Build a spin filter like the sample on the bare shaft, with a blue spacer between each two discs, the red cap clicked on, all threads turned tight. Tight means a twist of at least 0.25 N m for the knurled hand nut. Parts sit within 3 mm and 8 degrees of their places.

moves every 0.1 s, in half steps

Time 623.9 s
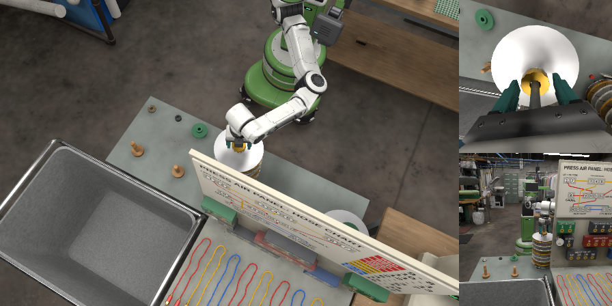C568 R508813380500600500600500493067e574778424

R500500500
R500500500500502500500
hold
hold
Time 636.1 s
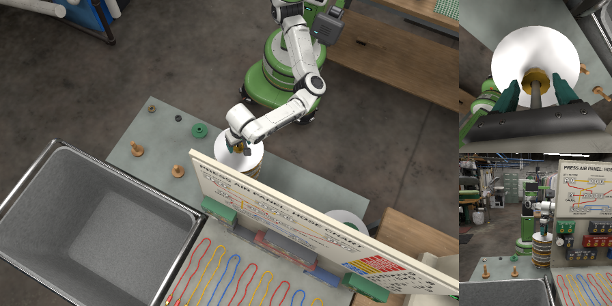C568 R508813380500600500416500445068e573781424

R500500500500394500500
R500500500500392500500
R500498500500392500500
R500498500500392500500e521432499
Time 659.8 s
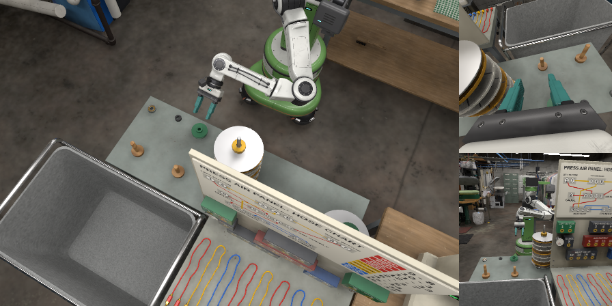C568 R467827421460561432414500551051e567793428

R439572556500512500500
R441572557500512500500
R441574557500512500500
R442574556500514500500
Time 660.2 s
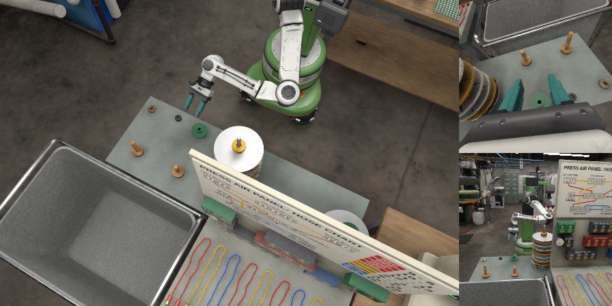C568 R454843433454561436419501558051e554801431

R440576555502514501500
R442576553502512501500
R443578551500512500500
R444580547500512500500e454542535
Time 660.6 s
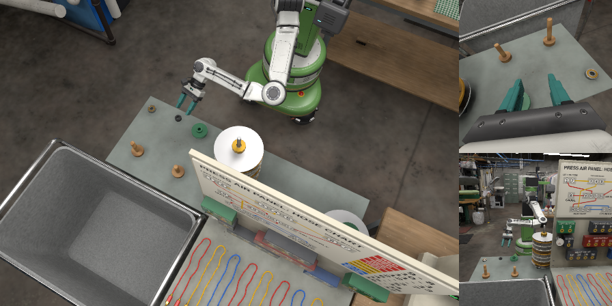C568 R441859444449562440424500565051e543810437

R449580538500512500500
R455578530500512500500
R469560519500510500500
R481538510502508501500
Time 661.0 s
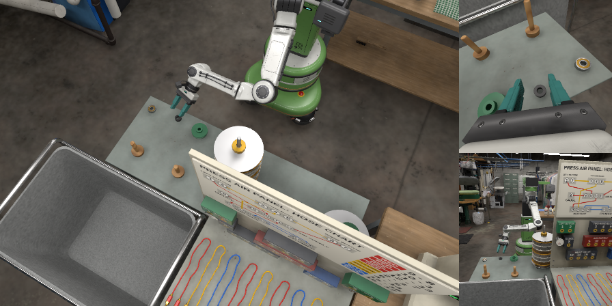C568 R432875451444562444430501571051e535816443

R492516504
hold
hold
hold
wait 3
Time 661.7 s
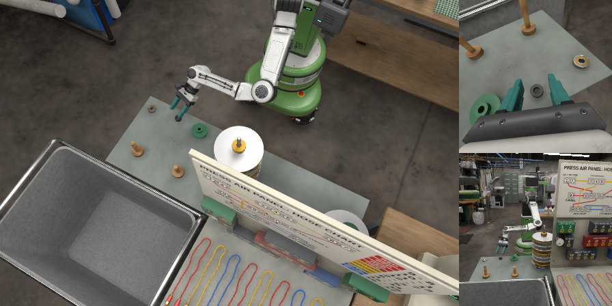C568 R431877451443562446431500572051e535817444

R499512494
R499526492
R499544492500498500500
R498552493500498500460
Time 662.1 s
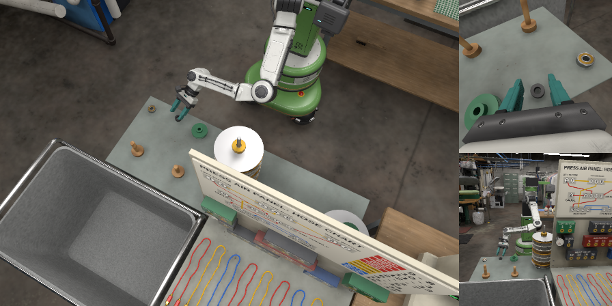C568 R431882450443562445431500572051e535819445

R498544496500498500460
R500526497500500500460
R501512498
R500502500500500500460
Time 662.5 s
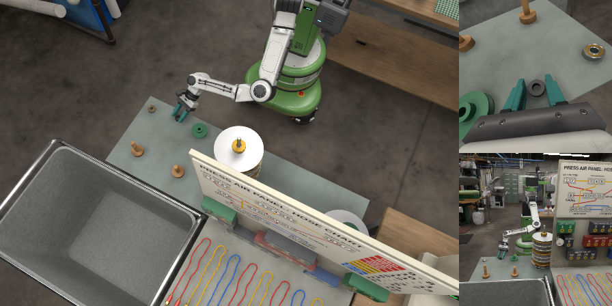C568 R430889449443562445430500572035e534821448

R502500501500500500465
hold
hold
hold
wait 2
